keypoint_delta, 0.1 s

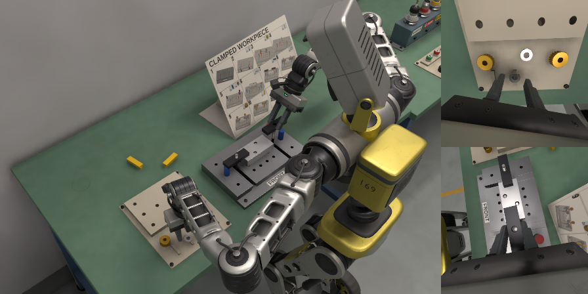R 187 1050 1077, -38 86 -33, -65 0 76, 28. L -90 1145 712, 0 100 0, 90 0 43, 41. Base. Camera 1185, 0 74 68, 100 -1 0

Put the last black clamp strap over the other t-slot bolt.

R501508500482499521518499479 L500500500 B500500500
